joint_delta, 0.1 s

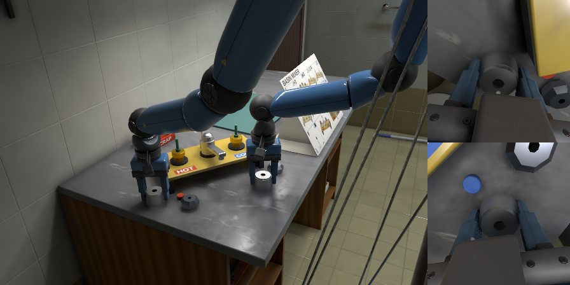R joints -36 6 71 0 -77 76, 386 3 23, 0 0 -100, -65 -76 0, 52. L joints 8 23 47 0 -70 -50, 536 281 22, 0 0 -100, -66 -75 0, 52. Torso joints 845. Base. Camera -235 653 601, 71 -54 -45, -63 -78 -5

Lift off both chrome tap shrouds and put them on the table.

R500500497500505504515 L500503490500507500510 B500500500
